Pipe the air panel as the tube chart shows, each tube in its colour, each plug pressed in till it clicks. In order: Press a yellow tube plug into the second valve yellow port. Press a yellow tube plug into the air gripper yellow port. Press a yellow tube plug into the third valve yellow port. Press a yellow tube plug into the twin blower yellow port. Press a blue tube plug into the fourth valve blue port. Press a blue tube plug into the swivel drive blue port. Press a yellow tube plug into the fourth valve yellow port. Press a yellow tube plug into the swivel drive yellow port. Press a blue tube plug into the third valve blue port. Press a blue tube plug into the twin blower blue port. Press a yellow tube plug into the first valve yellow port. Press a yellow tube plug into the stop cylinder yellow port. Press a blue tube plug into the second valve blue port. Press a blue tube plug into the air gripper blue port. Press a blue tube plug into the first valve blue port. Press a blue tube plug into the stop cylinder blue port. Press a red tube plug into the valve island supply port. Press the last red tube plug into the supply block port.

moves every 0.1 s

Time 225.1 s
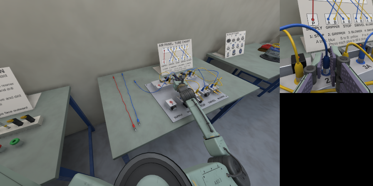C543 R574612413500515599600497500012e585617264

R500514501
R500517501
R500502501500500500500
hold
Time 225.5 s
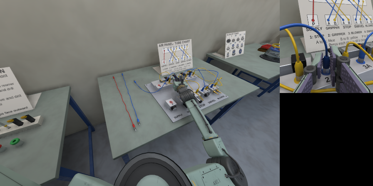C543 R574612412500513599600497500012e584619263

hold
hold
hold
hold
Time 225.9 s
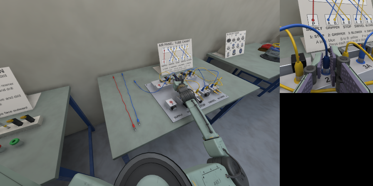C543 R574612412500513599600497500012e585618263

R500499501
R500496501
hold
R500496501
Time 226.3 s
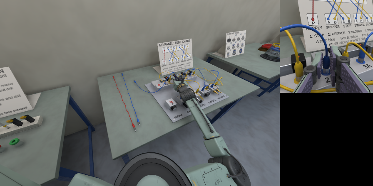C543 R574612412500515599600497500012e585617263

hold
hold
R500495501
R500495501501500500500
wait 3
R500494501
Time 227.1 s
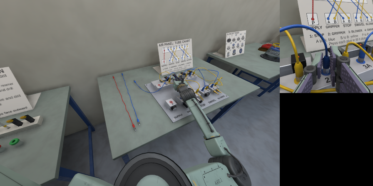C543 R574612412500515599600498500012e585616263

hold
hold
R500497501
R500500501502500500514
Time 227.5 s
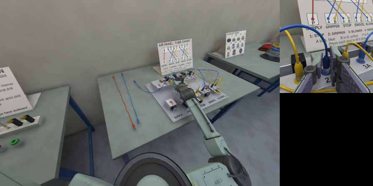C543 R574612412500515599600498500012e585616263

R500500501501500500509
hold
R500500500
R500500499
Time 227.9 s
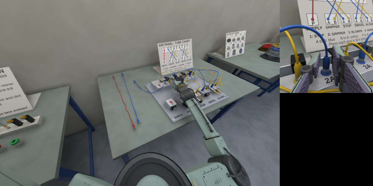C543 R574612412500515599600498500022e585617263

R500499497
R500497494
R500494490498500500500
R501490486494500500500
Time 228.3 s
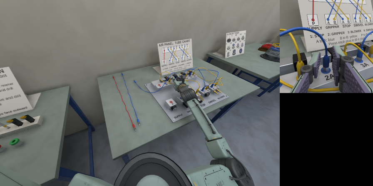C543 R574610409500517599600498500022e586616261

R500484482487500500500e519456491
R500479478480501502505e522434493
R500471477475503508500e519421498
R499465478473507515500e510421507
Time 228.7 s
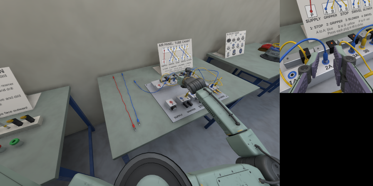C543 R574602401501540591600503497026e594592258

R490462484475513523500e502436517
R481463491479519529500e495453528
R471471500482524532500e491462535
R462481507484528532500e486468542
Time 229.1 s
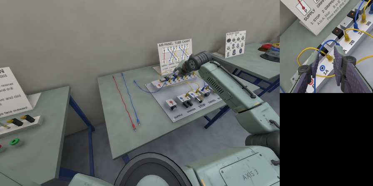C543 R565586397500570572583540462027e593570268

R451491515484531532500e480473550
R442497519483534532500e473476557
R439500520483537529500e466478560
R438500520483539526500e461481558
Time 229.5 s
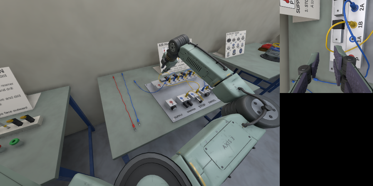C543 R540585405497585553529551419027e582559291

R440502519483539523500e456484555
R444504519483538520500e452488551
R445509518483540518500e448492548
R445515518483542516500e444498545
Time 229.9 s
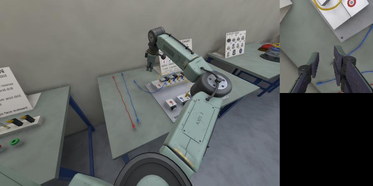C543 R516588413495595531464527411027e561554313

R444523518483544514500e438503544
R449529517483543510500
R458534514485537507500
R467536511489529505500
